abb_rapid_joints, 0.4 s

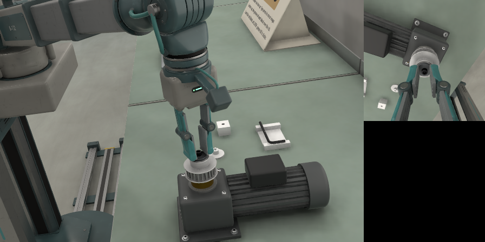R joints 52 100 156 156 0 -100 -166, 521 -598 148, 0 0 -100, -91 -41 0, 17. Torso joints 599. Camera 520 -1158 503, -3 88 -48, 99 -4 -13
MoveAbsJ [51.8,100.2,156.3,156.3,0.1,-100.1,-166.1], vmax, fine, tool0;
g_MoveTo 16.7;
Set_torso [599.2];

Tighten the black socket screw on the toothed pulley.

MoveAbsJ [51.8,100.2,156.3,156.3,0.1,-100.1,-168.1], vmax, fine, tool0;
g_MoveTo 0.0;
